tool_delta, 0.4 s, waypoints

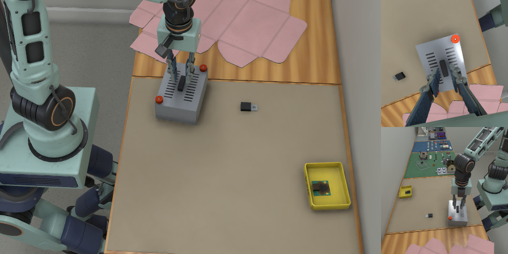R -35 1065 898, 0 100 0, -97 0 23, 26. Base. Camera 1176, -1 82 57, 100 1 0

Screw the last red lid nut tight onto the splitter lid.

R500500520499500499500 B500500500
